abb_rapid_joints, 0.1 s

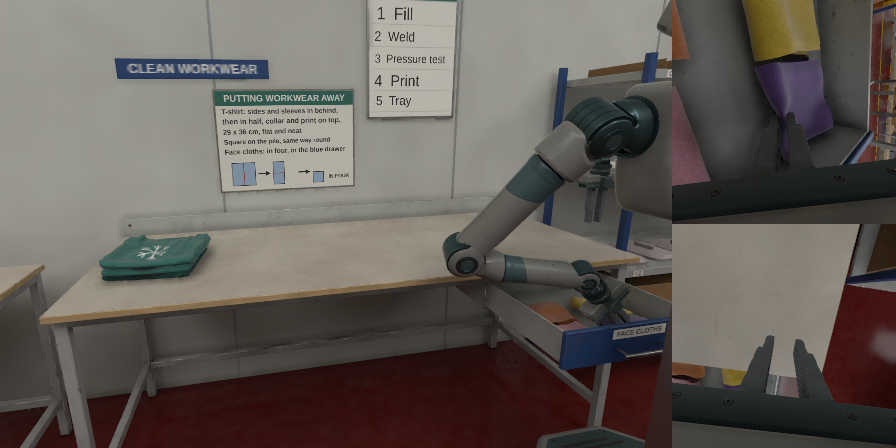R joints 80 47 -91 117 80 -86 70, 527 -225 917, 0 1 -100, 0 -100 -1, 29. L joints 29 33 -108 123 2 -40 113, 180 -61 676, 1 -71 -70, 0 -70 71, 10. Torso joints 744. Base. Camera -725 997 1285, 95 -19 -24, -20 -98 -2
T_ROB_R: MoveAbsJ [80.2,47.3,-90.7,117.4,80.3,-85.7,70.4], vmax, fine, tool0;
T_ROB_R: g_MoveTo 28.6;
T_ROB_L: MoveAbsJ [29.4,33.0,-108.4,122.8,2.1,-40.2,112.8], vmax, fine, tool0;
T_ROB_L: g_MoveTo 9.7;
Set_torso [744.2];
Set_base [0.0,0.0,0.0];

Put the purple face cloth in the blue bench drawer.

T_ROB_L: MoveAbsJ [29.6,32.9,-108.5,122.9,2.5,-40.7,112.8], vmax, fine, tool0;
T_ROB_L: g_MoveTo 7.1;
